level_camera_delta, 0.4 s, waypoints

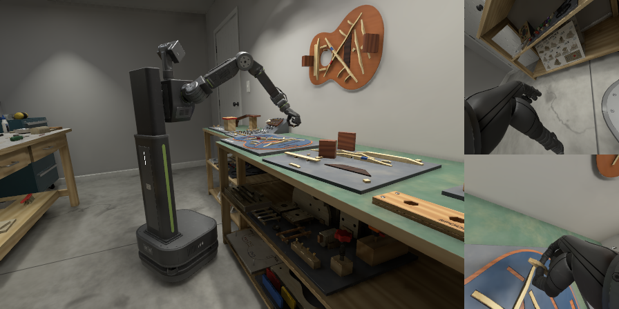R 364 159 1393, 0 100 -1, 94 0 -35, 0, tips 15 30 90, 16 46 91, 5 37 55, -8 34 49, -18 34 45. L -547 599 1696, 0 100 7, -46 7 -89, 81, tips 13 10 103, 18 -89 104, 3 -90 105, -11 -90 102, -24 -88 86. Base. Camera 1035, -1 22 98, 100 5 0

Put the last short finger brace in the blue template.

R507568510500504499501t500504499i501497498m500500500r500500500l500500500 L500500500500500500500 B500500500
